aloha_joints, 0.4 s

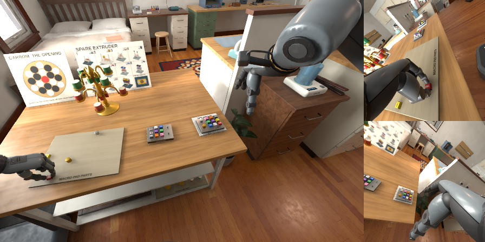R joints 58 70 -24 118 -110 97 -129, 493 -154 1142, 0 0 -100, 100 0 0, 96, tips 17 -13 122, 29 106 123, 6 107 125, -18 107 121. L joints -33 70 22 93 113 -65 -73, 353 557 826, 1 -4 -100, -68 73 -4, 4, tips 17 -31 123, 25 -59 125, 6 -44 73, -13 -40 65. Torso joints 649. Camera 131 6 1404, 69 5 -72, 7 -100 0
[-0.574, 1.226, 0.378, 1.617, 1.973, -1.139, -1.269, 0.04, 0.017, -0.031, 0.123, 0.025, -0.059, 0.125, 0.006, -0.044, 0.073, -0.013, -0.040, 0.065, 1.014, 1.219, -0.415, 2.063, -1.926, 1.701, -2.255, 1.00, 0.017, -0.013, 0.122, 0.029, 0.106, 0.123, 0.006, 0.107, 0.125, -0.018, 0.107, 0.121, 0.649]

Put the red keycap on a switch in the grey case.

[-0.636, 1.258, 0.429, 1.700, 1.978, -1.083, -1.163, 0.01, 0.018, -0.034, 0.123, 0.025, -0.056, 0.124, 0.006, -0.044, 0.072, -0.013, -0.040, 0.064, 1.012, 1.220, -0.415, 2.063, -1.927, 1.700, -2.256, 1.00, 0.017, -0.013, 0.122, 0.029, 0.106, 0.124, 0.006, 0.107, 0.125, -0.018, 0.107, 0.121, 0.649]
